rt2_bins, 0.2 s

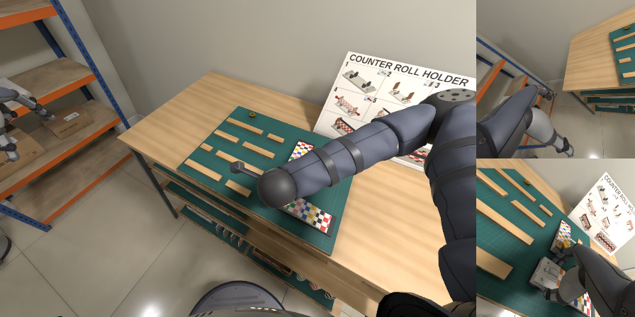R 397 -141 49, -1 -3 -100, 81 -58 1, 53, tips 14 12 125, 24 80 125, 7 80 125, -10 43 56, -22 42 51. L 449 414 271, 0 0 -100, -100 0 0, 96, tips 15 12 123, 23 -106 124, 6 -106 125, -10 -40 67, -21 -39 60. Base. Head -3 51. Camera 126 -4 557, 63 -4 -78, -6 -100 0

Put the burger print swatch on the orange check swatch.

0 128 128 128 128 128 128 105 128 125 128 128 131 128 128 131 128 128 128 128 128 128 128 128 128 128 128 128 128 0 128 128 128 128 128 128 128 128 128 128 128 128 128 128 128 128 128 128 128 128
